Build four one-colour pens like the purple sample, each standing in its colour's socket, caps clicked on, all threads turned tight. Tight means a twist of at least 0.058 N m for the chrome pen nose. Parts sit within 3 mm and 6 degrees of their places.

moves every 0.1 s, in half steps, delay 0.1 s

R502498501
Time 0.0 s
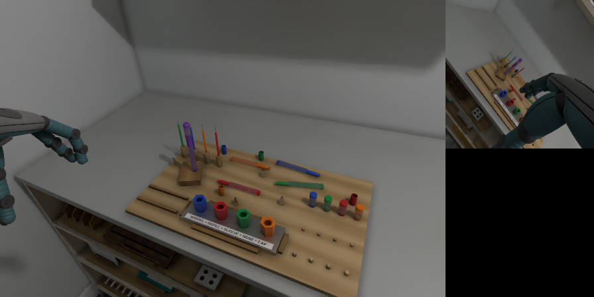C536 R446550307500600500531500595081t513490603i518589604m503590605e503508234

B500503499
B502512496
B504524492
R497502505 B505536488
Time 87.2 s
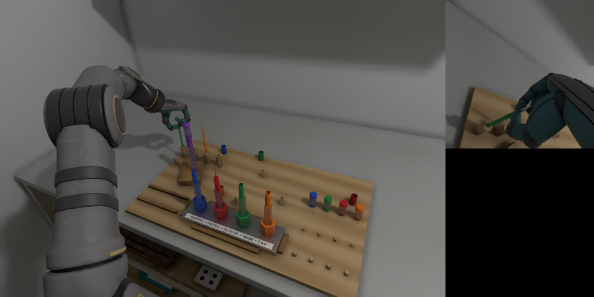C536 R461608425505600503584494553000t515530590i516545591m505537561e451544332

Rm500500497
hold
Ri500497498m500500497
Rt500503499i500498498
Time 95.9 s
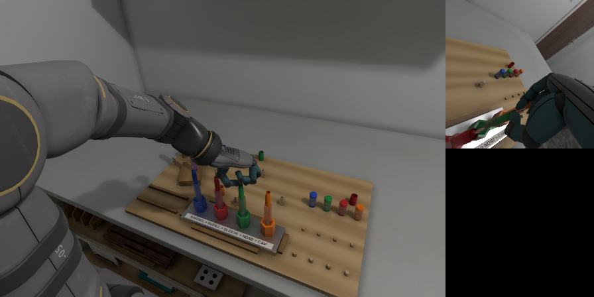C536 R503601353507600500600493504002t515527590i515548592m505537557e459518281

Rt499492501m500501503
Rt499499500m500500504
R503490501t500503500
R501476502
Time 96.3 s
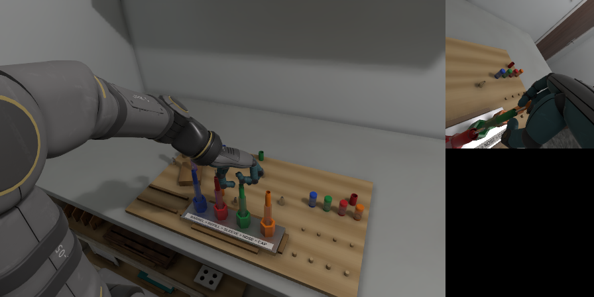C536 R503601353507600500600493504013t514520591i515555592m505537561e459518281

R498466510m500500501
R494468528500498500500
R491476554500496500500
R487482581500494500500
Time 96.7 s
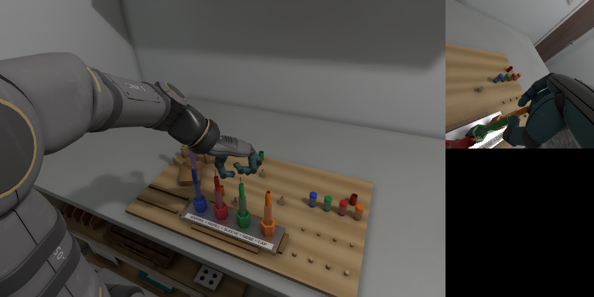C536 R501594357507600500600493506009t515524591i515555592m505537562e459518282

R483486600500494500500
R480488608500492500500
R478492612501492502500
R476494613501492502500
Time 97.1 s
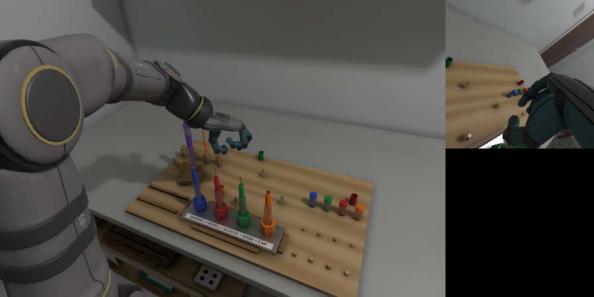C536 R498592374507600500599493509009t515524591i515555592m505537562e459520294

R473498612501492502500
R469502612500490500500
R465506609502490499500
R462510606502492499500
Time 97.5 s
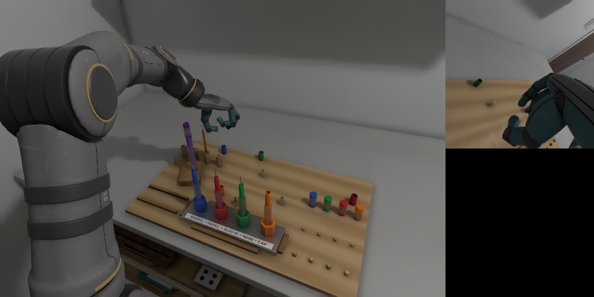C536 R492592398506600500599494516009t515524591i515555592m505537562e460528315

R457516598503492501500
R449524581501492502500
R452528555501494502500
R461526529500496500500
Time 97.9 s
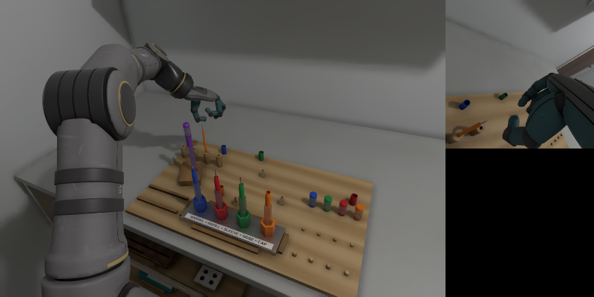C536 R484596413506600500598495520009t515524591i515555592m505537562e458536326

R475518508
R487508500502498499500
hold
hold
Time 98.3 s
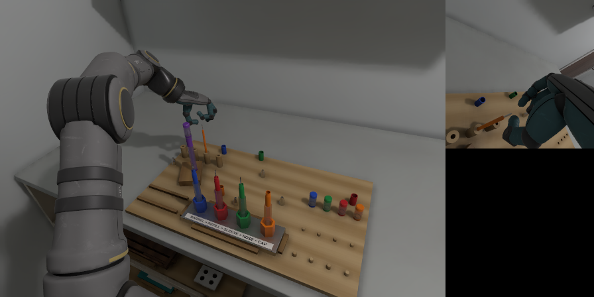C536 R479599415506600501598494521009t515524591i515555592m505537562e456540329

hold
hold
hold
R504498498
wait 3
R504518498
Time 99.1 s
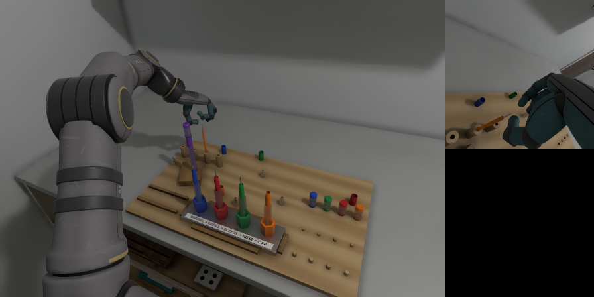C536 R479599415506600501598494521009t515524591i515555592m505537562e456539329

R504534498501500502500
R504546498
R503540501
R502526499
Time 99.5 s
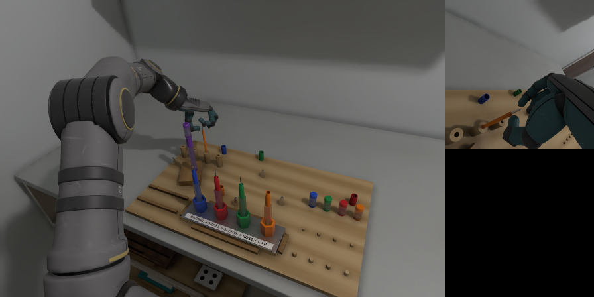C536 R479605415505600501598495521009t515524591i515555592m505537562e456540330

R502510499
hold
hold
R499500503
R497500504
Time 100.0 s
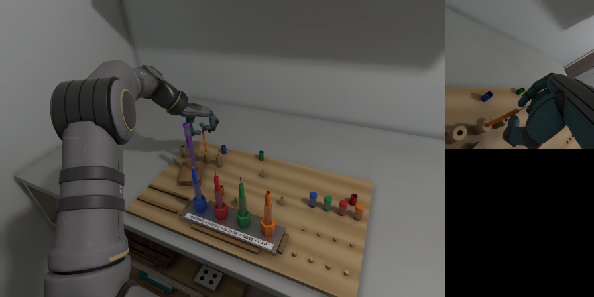C536 R479607415505600501598495521009t515524591i515555592m505537562e456541330

hold
R500498500
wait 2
Rt500504500i501495500
hold
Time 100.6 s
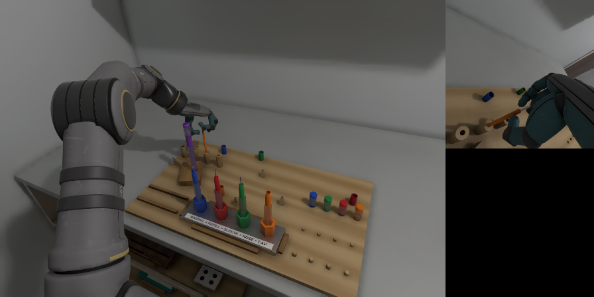C536 R479607415505600501598495521009t515524591i515555592m505537562e456541331

Ri501495500
Rt500503500i500495500
Ri500495500
Ri500495500
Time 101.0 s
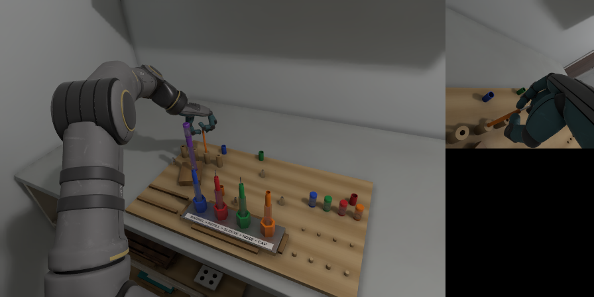C536 R479607415505600501598495521002t515528591i515549592m505537562e456541331

Rt500503499i501495499
Rt500504499i501496499
Rt500500499i500499499
Rt500502498i500497498m500500499
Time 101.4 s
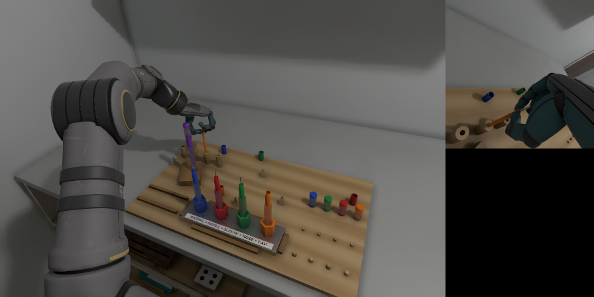C536 R479607415505600501598495521000t515529591i516545592m505537562e456541331

Rt500503498m500500497
Rt501504498i501496498
R502496499m500500497
R502488499m500500497
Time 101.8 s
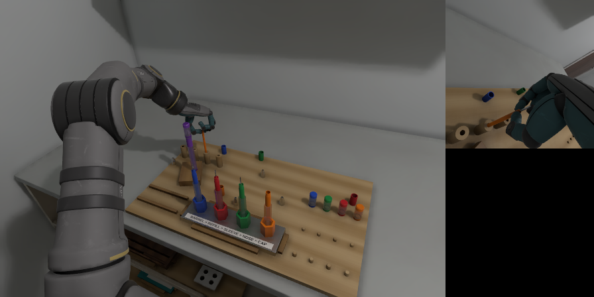C536 R479607415505600501598495521000t515530590i516544591m505537560e456541331

R502480499
R502474499m500500497
R502474499
R502478499
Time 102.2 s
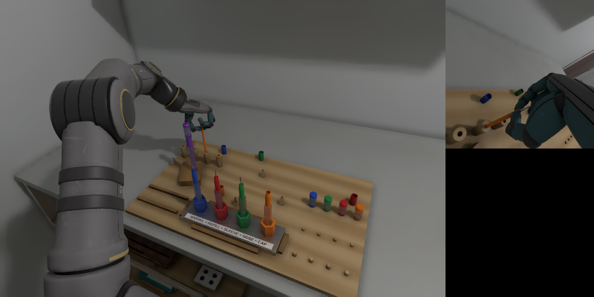C536 R479605415505600501598495521000t515530590i516544591m505537557e456541330

R502484499m500501498
hold
hold
hold
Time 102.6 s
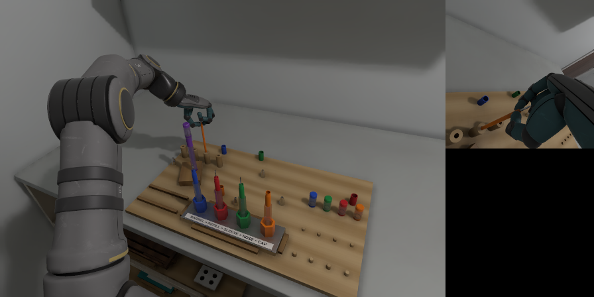C536 R479601415505600501598495521000t515530590i516544591m505538554e456540330

R502480499
R502462499
R506456490
R513460478500502500500
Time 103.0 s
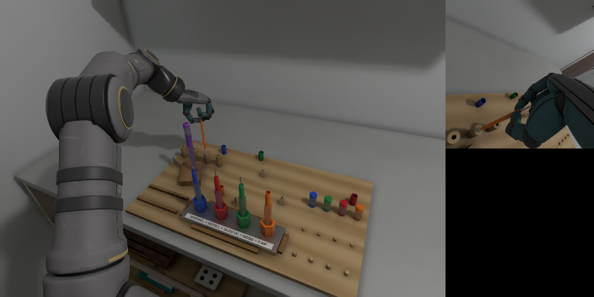C536 R479597415505600501598495521000t515530590i516544591m505538554e456540329

R526460453500504500500
R538458432499506498500
R546458414499506498500
R551458405500508500500
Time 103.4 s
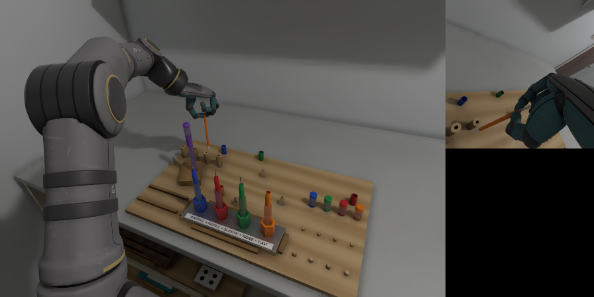C536 R484590406506600501598494519000t515530590i516544591m505538554e457533322

R554460402500508500500
R554462402499508498500
R554464402499508498500
R554464402499508498500
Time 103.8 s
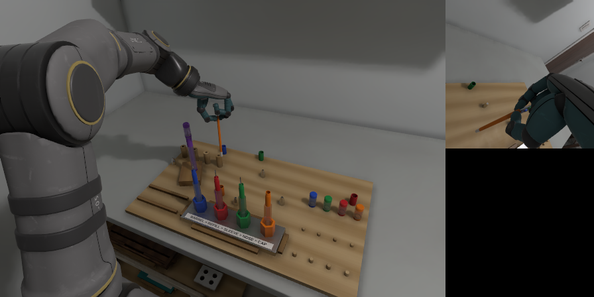C536 R494582388507600501599493514000t515530590i516544591m505538554e459523306

R554466402498508501500
R554466402498506501500
R554468402499506498500
R553470400499508498500
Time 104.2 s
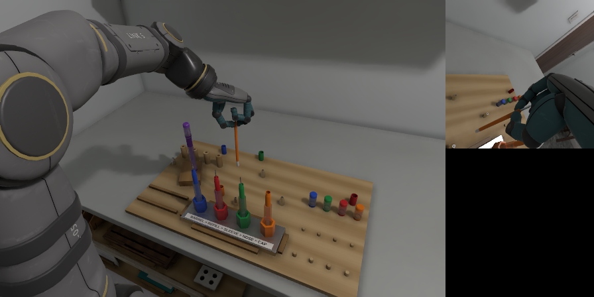C536 R504576369507600501599493510000t515530590i516544591m505538554e459519289

R552474402499508498500
R549480411497508499500
R540490428
R529498450498504501500
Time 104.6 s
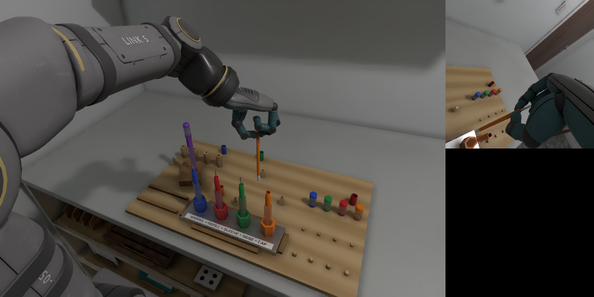C536 R513572351508600501600492505000t515530590i516544591m505538554e458518274

R518502473500502500500
hold
hold
R501500502
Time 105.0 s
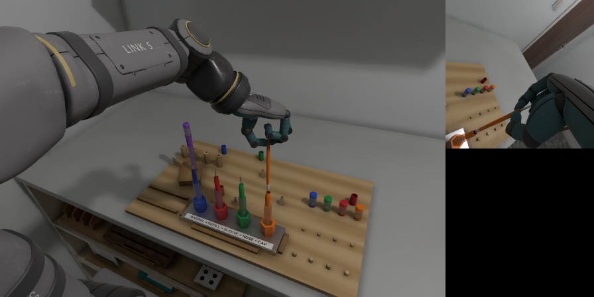C536 R516572346508600500600492504000t515530590i516544591m505538554e457519269

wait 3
R501500502
hold
hold
R503504501
R504508500499500503500
R504508500
R503506501
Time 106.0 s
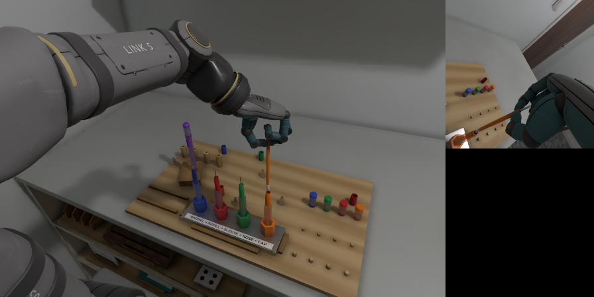C536 R516572346508600500600492504000t515530590i516544591m505538554e457519270

R502504499
R502504499
R503504501
R501506502
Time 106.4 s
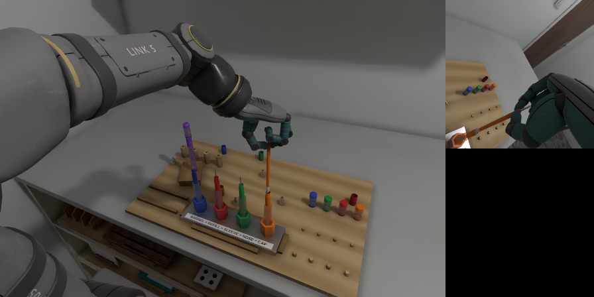C536 R516573346507600500600493504000t515530590i516544591m505538554e457519270

R501506502
hold
R503502501
hold
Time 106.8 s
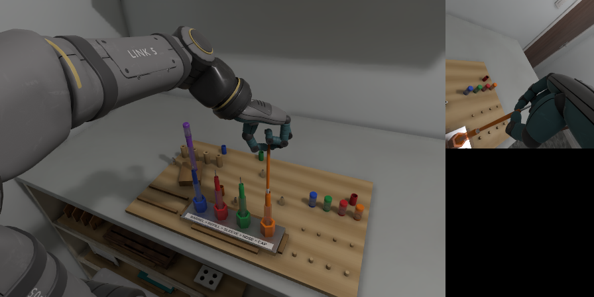C536 R516574346507600500600493504000t515530590i516544591m505538554e457519270

hold
hold
R500520500
R502538499
R502554499
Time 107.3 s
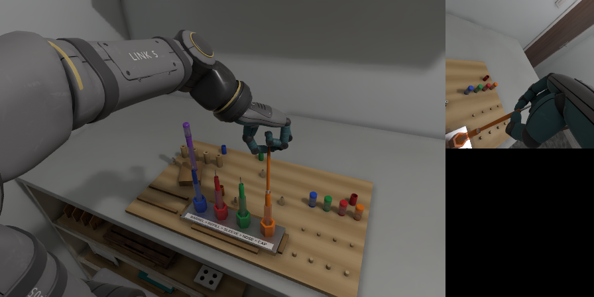C536 R516578346507600500600493504000t515530590i516544591m505538554e457519271

R502560499
R500562500
R500562500
R502562499
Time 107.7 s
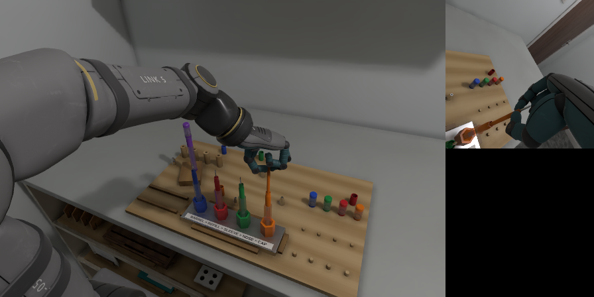C536 R516588346507600500600493504000t515530590i516544591m505538554e457519273

R502562499
R502554499
R501542502
R501524502
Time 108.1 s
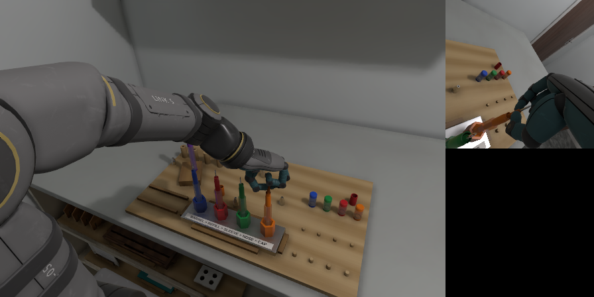C536 R516600346507600500600493504000t515530590i516544591m505538554e459518278

hold
R502502499
hold
hold
Rt501502500i500498499
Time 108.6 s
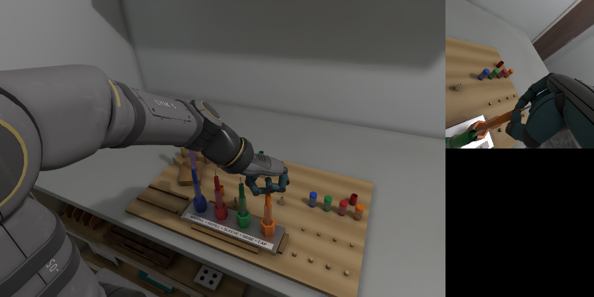C536 R516601346507600500600493504000t515530590i516544591m505538554e459518279

Rt500500501i500499500
Rt500499500i500501500
Rt500498500i500502500
Rt500497500i500503500
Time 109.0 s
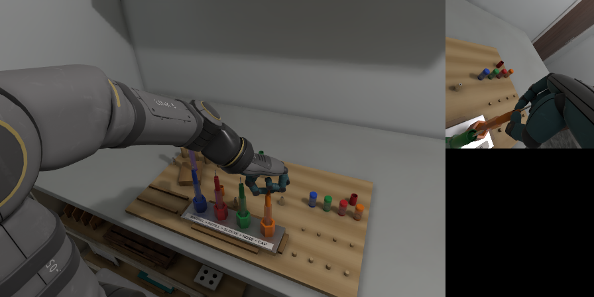C536 R516601346507600500600493504000t515529590i516545592m505538554e459518279

Rt500496501i500503500
Rt500491502i499509500m500499503
Rt500491502m500499505
Rt499491502m500499506
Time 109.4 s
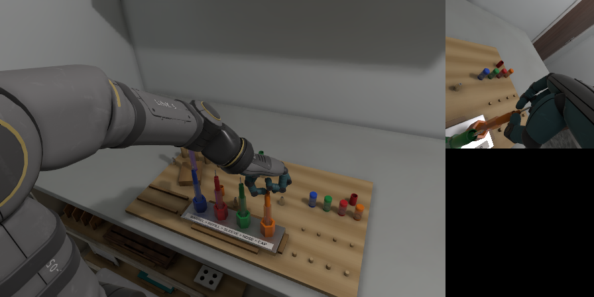C536 R516601346507600500600493504006t515525590i516551591m505537555e459518279

Rt499496501m500500505
R500490500t499502500m500500504
R500474500t500505499
R496464511498492501500
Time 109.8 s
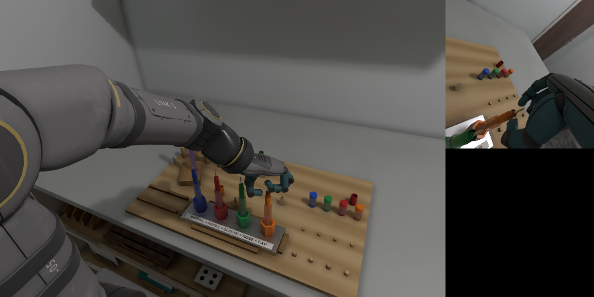C536 R516600346507600500600493504013t514520591i515555591m505537561e459518279

R493462526496480502500
R488470544497470504500
R484478557496466506500
R481488565496462506500
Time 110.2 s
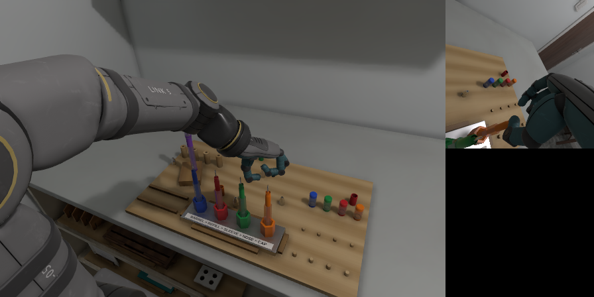C536 R514594351506600499598495517010t514523590i515555591m505537562e458518277

R481494570496460506500
R481498570496460504500
R481502570494460505500
R484510562496464504500
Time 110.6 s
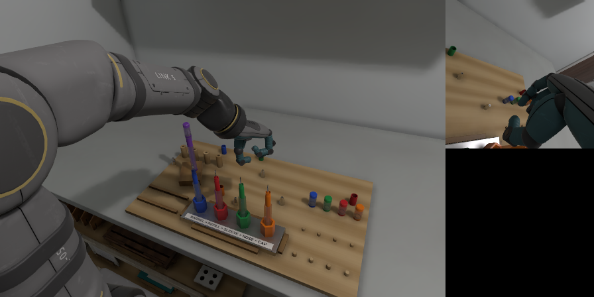C536 R510592364503600496591499542010t514524590i515555591m505537562e460518282

R488518548496470504500
R491518531497478504500
R496510515
hold
